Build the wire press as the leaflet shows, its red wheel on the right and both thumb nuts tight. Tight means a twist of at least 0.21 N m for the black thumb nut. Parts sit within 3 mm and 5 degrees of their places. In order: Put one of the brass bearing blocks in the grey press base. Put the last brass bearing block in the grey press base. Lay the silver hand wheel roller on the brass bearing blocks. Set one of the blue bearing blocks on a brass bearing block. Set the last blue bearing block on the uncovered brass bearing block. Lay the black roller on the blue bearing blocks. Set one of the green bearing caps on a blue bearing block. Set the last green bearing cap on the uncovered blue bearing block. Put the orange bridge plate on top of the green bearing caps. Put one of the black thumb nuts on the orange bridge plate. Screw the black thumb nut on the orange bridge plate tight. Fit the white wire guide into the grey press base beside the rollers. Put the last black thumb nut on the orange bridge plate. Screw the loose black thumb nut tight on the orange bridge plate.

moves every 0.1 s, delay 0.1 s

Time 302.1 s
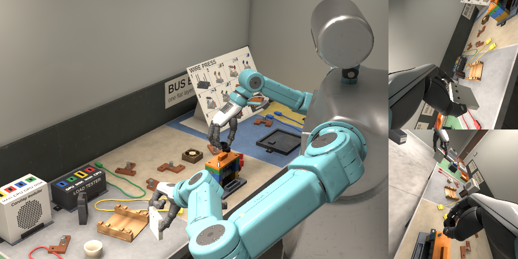C526 R524699631500600500411500455022t515527624i524563626m506564625e609677655 L476701536456590505544526414037t515489625i515418625m506455563e511653440

R494526488500501500500
R495522490
R497516493
R498508497
hold
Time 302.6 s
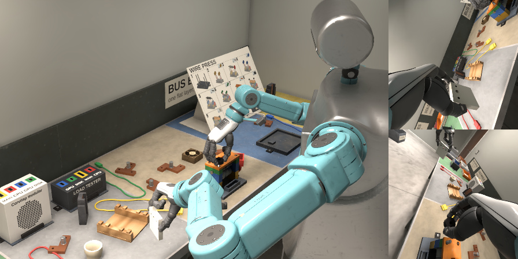C526 R522710627500600500411500455022t515527624i524563626m506564625e609683650 L476701536456590505544526414037t515489625i515418625m506455563e511653440

hold
hold
R501500503
R501500506
R501500512
R501500516
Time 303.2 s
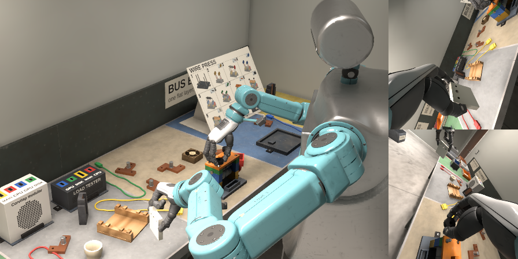C526 R522710628500600500411500455022t515527624i524563626m506564625e610683650 L476701536456590505544526414037t515489625i515418625m506455563e511653440

R501501519
R501503518
R501505513
R501507508
R500508504
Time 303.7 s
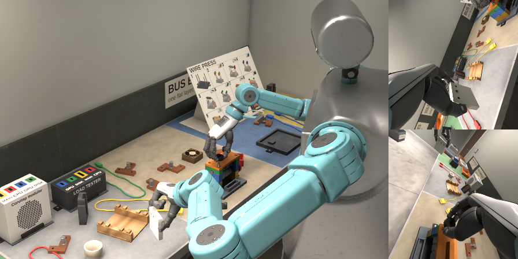C526 R522712636500600500411500455022t515527624i524563626m506564625e612680652 L476701536456590505544526414037t515489625i515418625m506455563e511653440

R500509501
R500509499
R500508499
R500506500
R500504500
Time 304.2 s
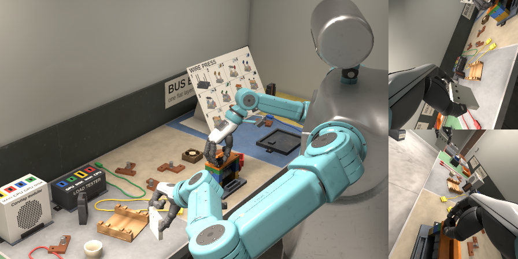C526 R522716637500600500411500455022t515527624i524563626m506564625e612681652 L476701536456590505544526414037t515489625i515418625m506455563e511653440

hold
hold
R501500500
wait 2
R501499500500508500500e504506494
R500500500500517500500
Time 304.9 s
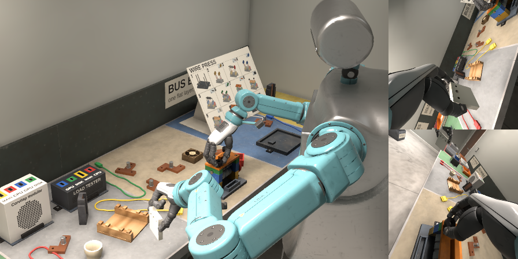C526 R522717637500600500410500456022t515527624i524563626m506564625e613681651 L476701536456590505544526414037t515489625i515418625m506455563e511653440

R500500499501530500500
R500500499501540500500
R500500500500546500500e500527465
R500500500500548500500
R500500500500548500500
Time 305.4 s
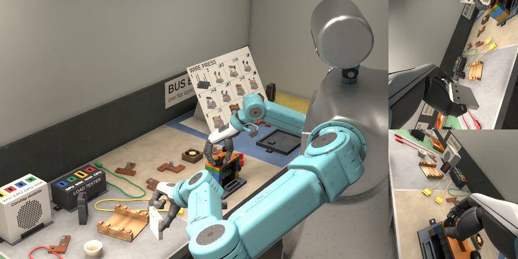C526 R522717637500600500402500518022t514527624i524563626m506564625e615690641 L476701536456590505544526414037t515489625i515418625m506455563e511653440

R499500500501547500500
R499500500501547500500t504519494m500492497
R499500500501544500500
R500500499500529500500
hold
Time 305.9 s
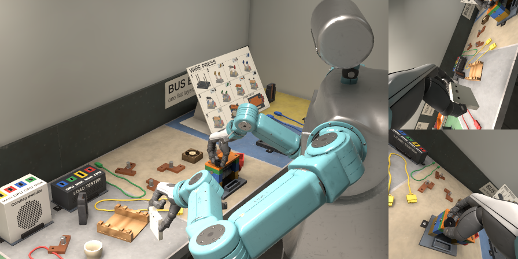C526 R522717637500600500444500583022t514527624i524563626m506564625e603701620 L476701536456590505544526414037t515489625i515418625m506455563e511653440

hold
hold
hold
R500499499500497500500t502510498i499494499m500496499
R501498499500494500500t500499500i500500501m500499500
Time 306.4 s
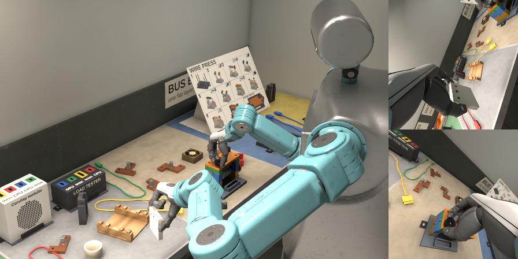C526 R522717637500600500448500585022t515527624i524563626m506565625e600701618 L476701536456590505544526414037t515489625i515418625m506455563e511653440

R501497499500488500500i500501500m500501500
R501496499500481500500t499498500i500501499m500501499
R501497500500467500500t499498500i500501499m500502499
R501497500500454500500t500497500i500502500m500502500
R501497500500447500500t500497500i500503500m500503500
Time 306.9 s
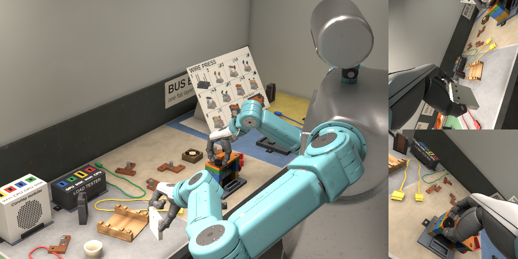C526 R522716637500600501419500559028t515525624i525567626m506568625e606699625 L476701536456590505544526414037t515489625i515418625m506455563e511653440

R501497500500445500500
R501498501499445500500t500499500i499503500
R500498501499446500500
R500498502499446500500e487472532
R500499502499446500500t501501500
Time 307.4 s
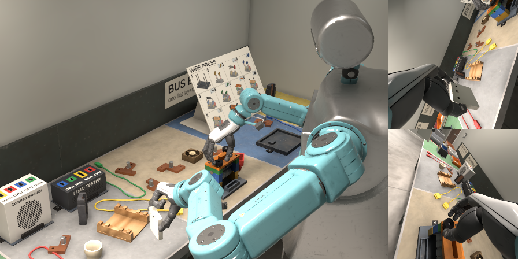C526 R523715637500600501406501467033t515523624i524571626m506570625e614684648 L476701536456590505544526414037t515489625i515418625m506455563e511653440

R499500501499445500500i500500499
R499500501499445500500e458490508
R499500501500445500500
R499500500500445500500
R499500500500445500500e452485498
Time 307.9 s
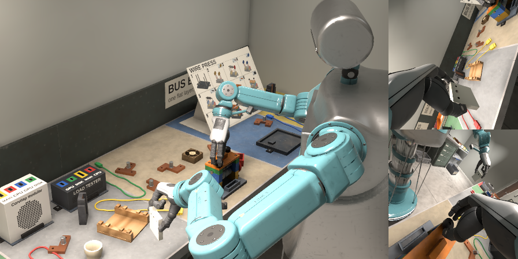C526 R522715637500600500475500403032t515523624i524571625m506570625e597677655 L476701536456590505544526414037t515489625i515418625m506455563e511653440

R499501499500445500500e455475502
R499501500500446500500e458468504
R500501501500450500500e463468502
R500501501500468500500
R500501501500487500500
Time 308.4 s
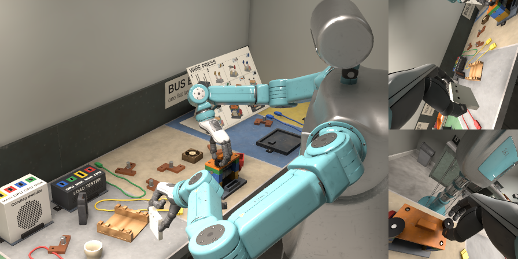C526 R522715637500600500562500422032t515523624i524571625m506570625e574664656 L476701536456590505544526414037t515489625i515418625m506455563e511653440

R501501500
hold
hold
R500503500500505500500t500505500i500496500m500495500e503495505
R500504500500510500500e505493507
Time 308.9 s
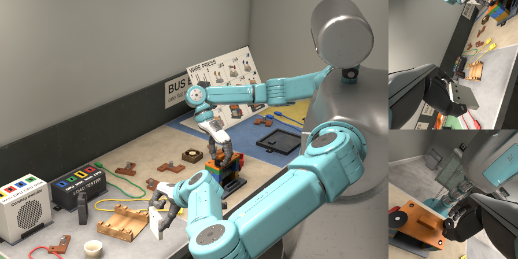C526 R522715637500600499566499425032t515524624i524570625m506570625e572663656 L476701536456590505544526414037t515489625i515418625m506455563e511653440

R500503500500514500500m500495500e509495507
R500501500500519500500t500499500i500496500m501500500
R501501500500533500500t500499500
R501501500500546500500t501504499i499500500m500497499
R501501500500553501500t501512497i499497499m499493498
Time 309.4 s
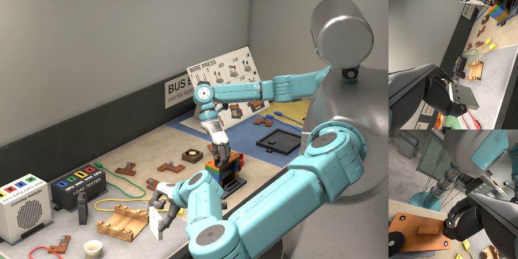C526 R522716637500600500530500405026t515525625i524565625m507568626e578661660 L476701536456590505544526414037t515489625i515418625m506455563e511653440

R500500500500554501500t502519495i499494498m499490497
R500500500500554500500t502519494i499492497m499490496
R500500500500553500500i499492498m500489496
R500500500500550501500t502518495
R500500500500546501500
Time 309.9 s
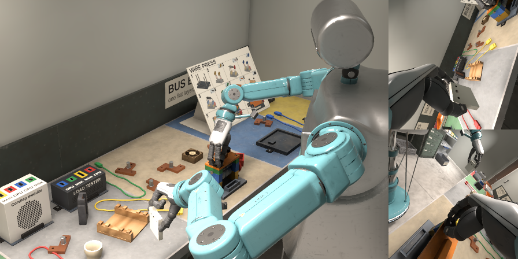C526 R523717637501600501440501420022t515529624i524565625m506566625e602658667 L476701536456590505544526414037t515489625i515418625m506455563e511653440

R501500500500544501500e523493502
R500500499500544500500e520511495
R500500499500545500500e516527488
R500500499500549500500
R500500500500553501500e500543476
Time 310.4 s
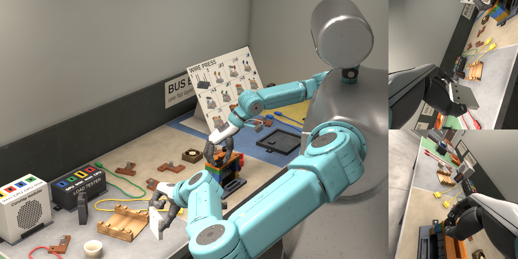C526 R522717637501600500401501487022t515529624i524565625m507567626e613660666 L476701536456590505544526414037t515489625i515418625m506455563e511653440

R499500501501555501500
R500500501501556500500
R499500501501556500500
R500500500501550500500
R500499500500531500500e476518478
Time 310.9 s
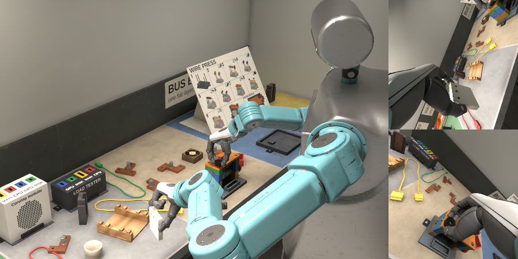C526 R522717637500600500433500574022t515529624i524565625m507566625e606683650 L476701536456590505544526414037t515489625i515418625m506455563e511653440

hold
hold
hold
Rt501517495m499490496
R500500500500497499500t500508498i499496499m500495498
R501499500500494500500t500499500i500501500m501500500
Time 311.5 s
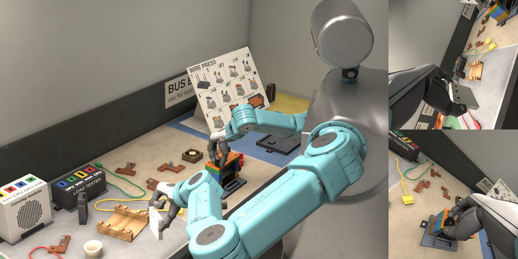C526 R522717637500600500448500585022t515529624i524565625m507566626e600687645 L476701536456590505544526414037t515489625i515418625m506455563e511653440

R501498500500488500500m500501500
R501497500500481500500t500499500i500502500m500502500
R500497500500467500500t499498500i500502500m500502500
R500497500500454500500t500497500i500503500m500503500
R501498500500447500500t500497500
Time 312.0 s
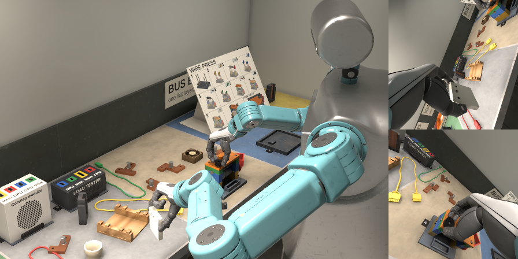C526 R522716637500600500425500566027t516526624i524568625m507569626e606682651 L476701536456590505544526414037t515489625i515418625m506455563e511653440

R501498500499446500500i500501500
R501498501499449500500
R500498501499452500500e499461521
R500498501499454500500
R500499502499455501500
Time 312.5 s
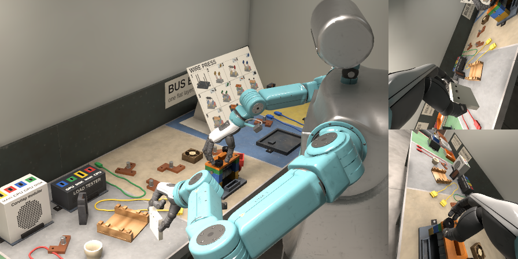C526 R523715637501600501402501480032t516523624i524570625m507571626e614660666 L476701536456590505544526414037t515489625i515418625m506455563e511653440

R499500502499454501500m500499499
R499500501499450500500
R499499500499446500500
R500499499500445500500
R500500499500445500500
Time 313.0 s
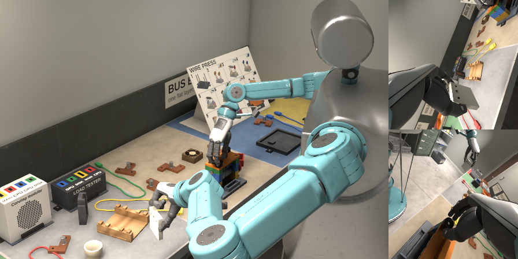C526 R522715637500600500451500413032t516523624i524570625m507570625e602661665 L476701536456590505544526414037t515489625i515418625m506455563e511653440

R500501499500445500500e449502486
R499502500500445500500
R499502500501445500500e453493484
R500502500501451500500e461487489
R500501501501471500500
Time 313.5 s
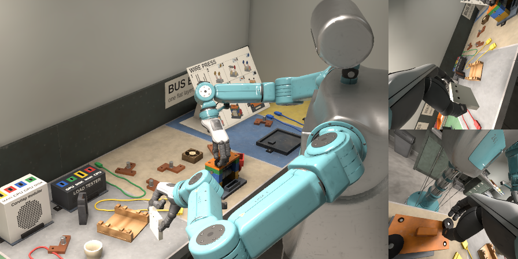C526 R522715637499600498545499411032t516523624i524570625m507570625e577663658 L476701536456590505544526414037t515489625i515418625m506455563e511653440

R500500501501490500500
hold
hold
R500503500500505500500t500501500i500499500m500499500
R500505500500510500500t500505500i500495500m500496500
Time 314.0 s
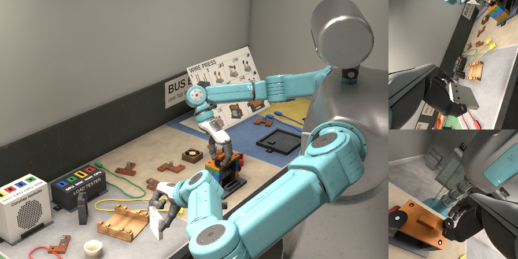C526 R522715637499600499566500425032t516523624i524570625m507570625e572660657 L476701536456590505544526414037t515489625i515418625m506455563e511653440

R501504500500514500500
R501501500500519500500t499505500i500495500m500496500
R501500500500533500500t499500500i500495500m500501500
R501500500500546500500t501504499i499499500m500499500e537499516
R501500501500553500500t502512497i499496498m499495498
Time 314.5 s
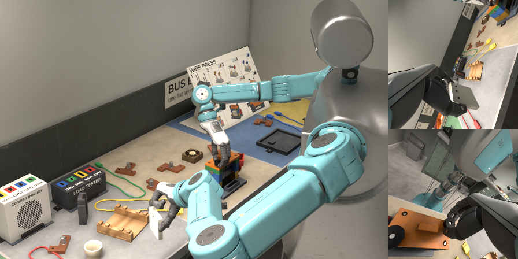C526 R522717637499600500539500408025t514526625i524565626m507567625e579661660 L476701536456590505544526414037t515489625i515418625m506455563e511653440

R500500500500554500500t503519494i498493497m499491497
R500500500500554500500t503520494i499490497m499491497
R500500500499553501500e543482513
R500500500499550501500m500491497
R500500500500546500500i498490497
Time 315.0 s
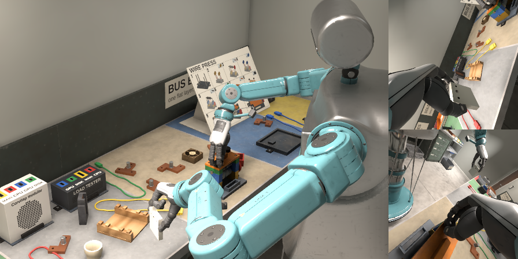C526 R522717637500600501447501415022t515529624i524565625m506566625e602657667 L476701536456590505544526414037t515489625i515418625m506455563e511653440

R500500500500543500500
R500500500500541500500e515498500
R500500499500541500500
R500501499500543500500
R500500500500547501500
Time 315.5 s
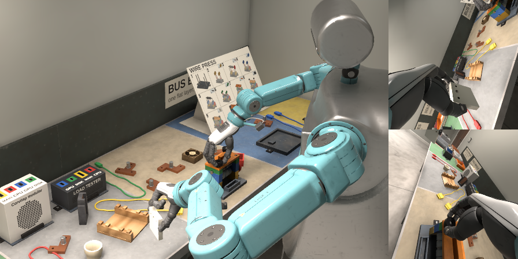C526 R522717637501600501403501476022t515529624i524565625m506566625e611653669 L476701536456590505544526414037t515489625i515418625m506455563e511653440

R499500500500551501500
R499500500500553500500
R499500501500555500500
R499500501500555500500
R500500500501542499500
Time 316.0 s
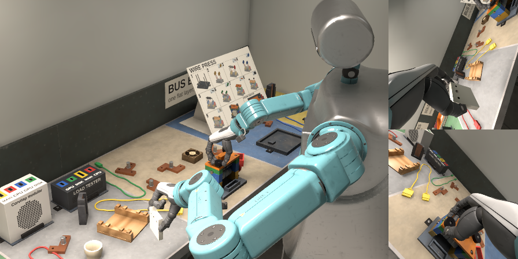C526 R522717637500600500420500560022t515529624i524565625m506566625e605671660 L476701536456590505544526414037t515489625i515418625m506455563e511653440

R500500500501521499500
hold
hold
hold
R500500500500497499500t502513497i498493498m500494498
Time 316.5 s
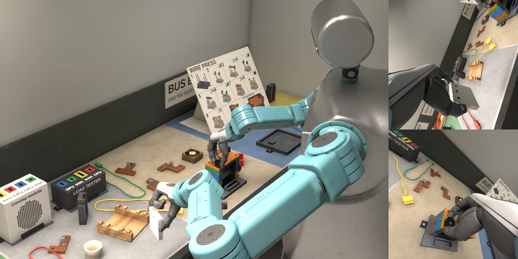C526 R522717637500600500448499585022t515529624i524564625m506566625e598679653 L476701536456590505544526414037t515489625i515418625m506455563e511653440

R501499500500494499500t501504499i500498499m500498499
R501498500500488500500t500499500i500501500m500501500
R501497500500481500500t499499500i500501500m500502500e513483516
R500497500500467500500t499498500i500501500m500502500
R500497500500454500500t499498500i500502500m500502500
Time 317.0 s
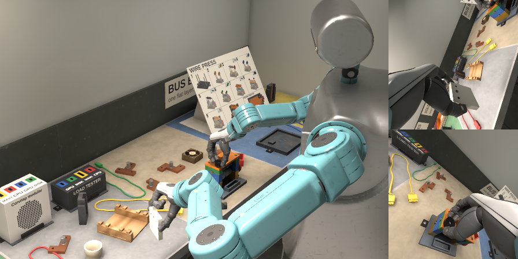C526 R522716637500600501434500575025t516527624i524567625m506567625e601676656 L476701536456590505544526414037t515489625i515418625m506455563e511653440

R501498500499447500500t499497500i500503500m500503500
R502498500499446500500m500501500
R501498500499449500500t500498500
R500497501499453500500e499465513
R499498502499457500500
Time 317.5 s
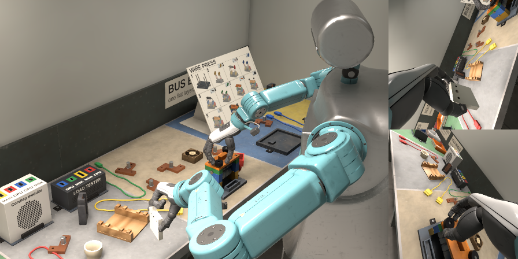C526 R523715637501600501400501497031t515524624i524570625m506570625e612656668 L476701536456590505544526414037t515489625i515418625m506455563e511653440

R499499503499460501500e491486505
R500500501499461501500
R500499501500457500500m500501500
R500500499500451500500
R499500499499448500500
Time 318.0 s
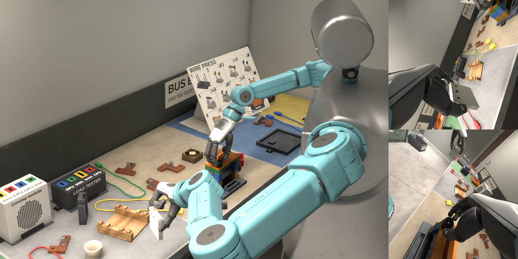C526 R523715637500600501428501430032t515523624i524570625m506570625e606650670 L476701536456590505544526414037t515489625i515418625m506455563e511653440

R499500499499446500500
R499500500500445500500
R500501500501445500500
R500502500501445500500
R500502500501445500500e455499481
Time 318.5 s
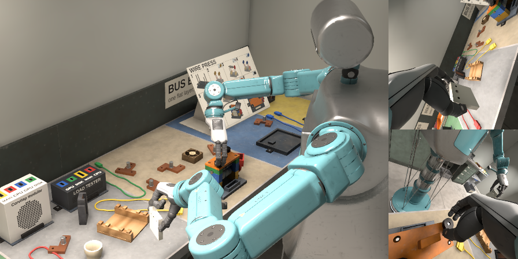C526 R522715637499600499515499401032t515523624i524570625m506571625e585658664 L476701536456590505544526414037t515489625i515418625m506455563e511653440

R499501500501458499500
R499501501501480499500
R500501501501495500500
hold
hold
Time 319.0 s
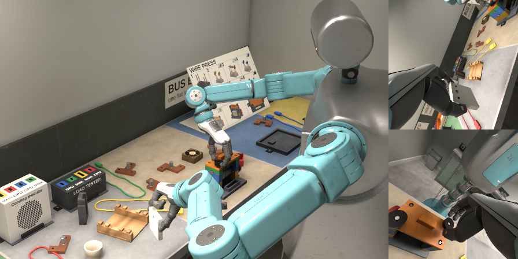C526 R522716637500600499566499425032t515523624i524570625m506571625e571658658 L476701536456590505544526414037t515489625i515418625m506455563e511653440

R500503500500504500500t500504500i499497500m500497500
R500504500500509500500t500505500i499495500m500495500
R501503500500515500500t500505500i500495500
R501502500500520500500t500505500i500495500m500495500
R501501500500533500500t501503499i500499499m500499499
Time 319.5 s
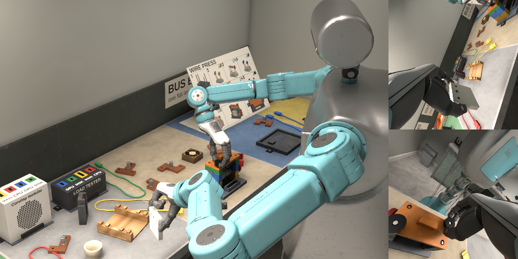C526 R522716637500600499557500418025t515527625i524566626m506567625e574658659 L476701536456590505544526414037t515489625i515418625m506455563e511653440

R501501500500546500500t502511497i499496499m500496498
R501501500500553500500t503518495i499493498m500493497e545495518
R501501500500554500500t503520494i498491498m500491497
R501500500500554500500i498490497
R500500499500553500500m500490497
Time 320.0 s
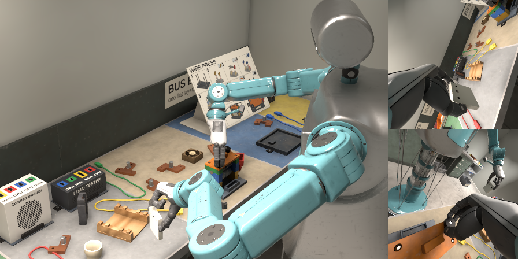C526 R522717637500600501483501401022t514529624i524565625m506566625e592657666 L476701536456590505544526414037t515489625i515418625m506455563e511653440

R500501500500550501500
R501501500500545501500
R501501500500541501500
R501501500499540500500
R501501499499539500500
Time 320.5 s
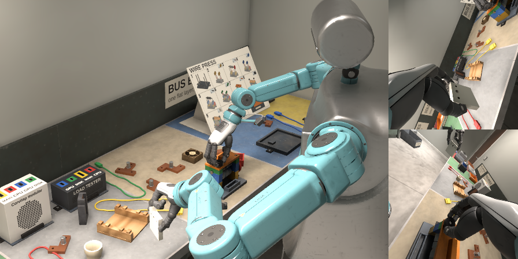C526 R522717637500600501415501448022t515529624i524565625m506566625e608650670 L476701536456590505544526414037t515489625i515418625m506455563e511653440

R500501499500541500500
R500501499500544500500
R500501500500548500500
R500501500501551500500
R499501500501554500500
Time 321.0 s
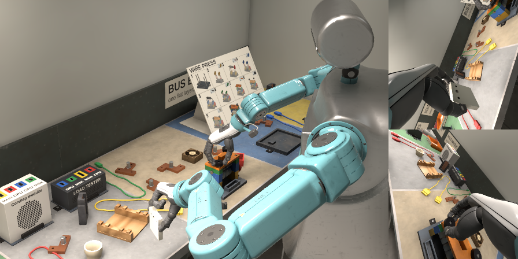C526 R522717637500600500402500521022t514529624i524565625m506566625e610657667 L476701536456590505544526414037t515489625i515418625m506455563e511653440

R499500500501555500500
R500500500500547500500
R500500500500527499500
R500500500501510499500
Rt504517495i499491498m499492497
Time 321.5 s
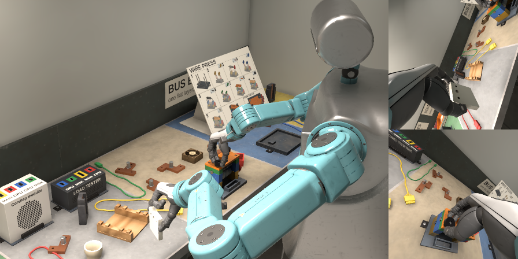C526 R522717637499600500446500584022t515529624i524565625m506566625e597675656 L476701536456590505544526414037t515489625i515418625m506455563e511653440

Rt503513496i499493498m499494497
Rt502511497i499494498m500495498
R500500500500497500500t500505499i499497499m500498499
R500500500500494500500t499500500i500501500m501500500
R500499500500489500500t499499500i500501500m500501500
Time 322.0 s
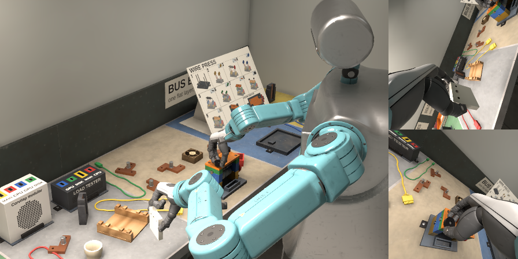C526 R522717637500600501447499585023t515528624i524565625m506566625e597675656 L476701536456590505544526414037t515489625i515418625m506455563e511653440

R500498500500484500500t499499500i500502500m500502500
R501497500500470500500t500498500i500502500m500503500e519474520
R501497500500456499500t500497500i500503500m500503500
R501498501499448499500m500503500
R501498500499446500500m500501500
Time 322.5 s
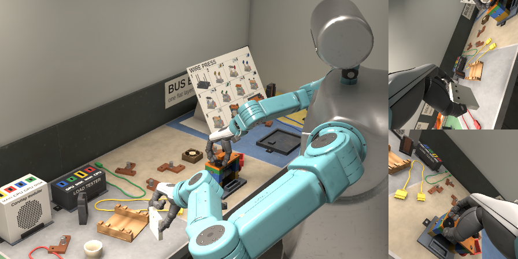C526 R522716637500600501416500554029t515525624i524568625m506569625e604666663 L476701536456590505544526414037t515489625i515418625m506455563e511653440

R501498500499449500500
R500498500499453500500e503467511
R500498501499457500500
R499498503499461501500e492485504
R500500502499462501500
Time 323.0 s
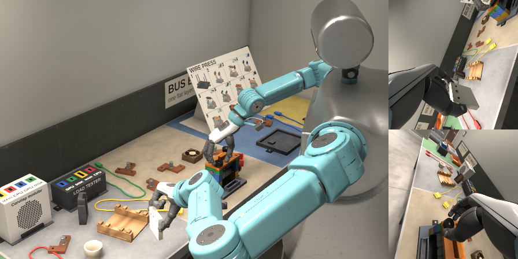C526 R523715637501600501404501470032t515523624i524570625m506570625e610648670 L476701536456590505544526414037t515489625i515418625m506455563e511653440

R499500501500461500500i500501500
R500500499500456500500
R499499499499451500500
R499499500499448500500
R499499500500446500500
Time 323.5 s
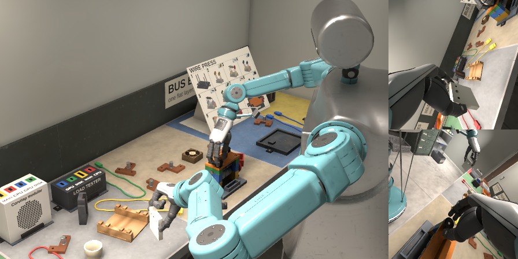C526 R523715637500600500450500413032t515523624i524571625m506570625e600651669 L476701536456590505544526414037t515489625i515418625m506455563e511653440

R500500500500445500500
R500502499500445500500e452505483
R500503500501445500500
R500502501501450500500
R500501501501468499500
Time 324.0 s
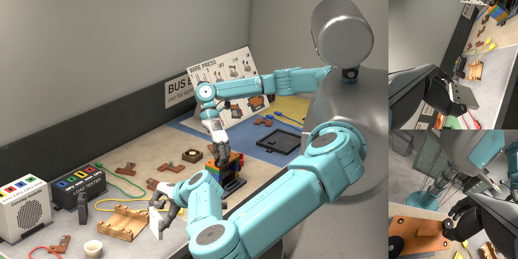C526 R522715637499600499543499410032t515523624i524571625m506570625e577656662 L476701536456590505544526414037t515489625i515418625m506455563e511653440

hold
hold
hold
R500501500t500501500
R500503499500505500500t500505500i500495500m500495500
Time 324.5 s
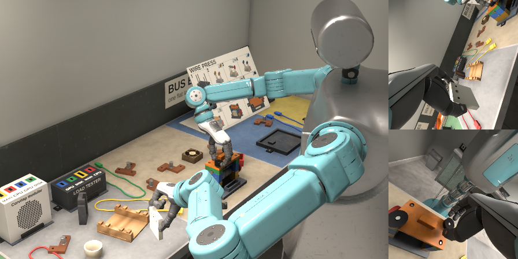C526 R522716637500600499566499425032t515523624i524571625m506570625e571656658 L476701536456590505544526414037t515489625i515418625m506455563e511653440

R500504500500510500500
R500503501500514500500t500505500i500495500m500495500
R500501500500519500500t500499500i500495500m501500500
R501501500500533500500t501503499i499498499m500498499
R501501500501546501500t502511497i499496499m500495498e539496518
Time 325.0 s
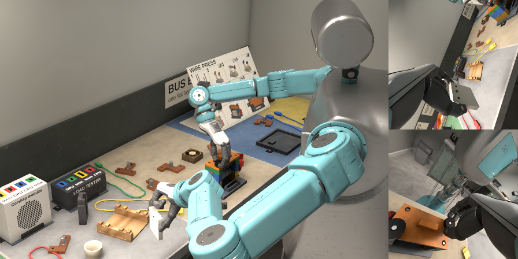C526 R522717637500600499551499414025t514526625i524565626m506567626e575657660 L476701536456590505544526414037t515489625i515418625m506455563e511653440

R501501500500553501500t503518495i499494498m499492497
R500500500500554500500t503520494i499492498m500490497
R500500500499554500500
R500500500500553500500i498491498
R501500500500549501500
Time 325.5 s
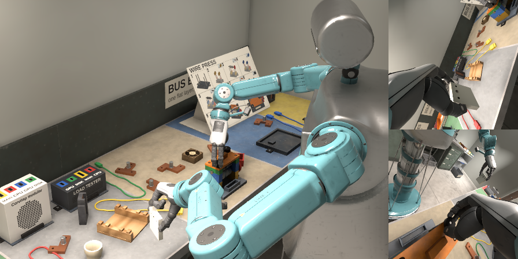C526 R522717637500600501464501407022t515529624i524565625m507566625e596654668 L476701536456590505544526414037t515489625i515418625m506455563e511653440

R501501500500544501500i498491497m499490496
R501501500500540500500
R500501499500538500500
R500501499500537500500
R501500499500539500500
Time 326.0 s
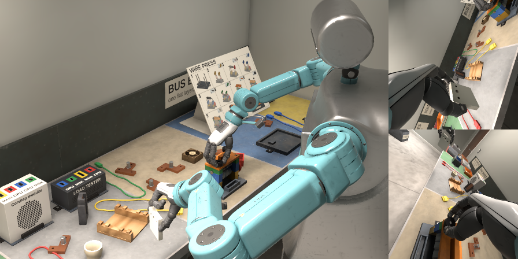C526 R522717637500600501409501459022t515529624i524565625m506566625e609648670 L476701536456590505544526414037t515489625i515418625m506455563e511653440

R500500500500543500500
R500500500500547501500
R499500500500551501500
R499500500500554500500
R499500500500555500500
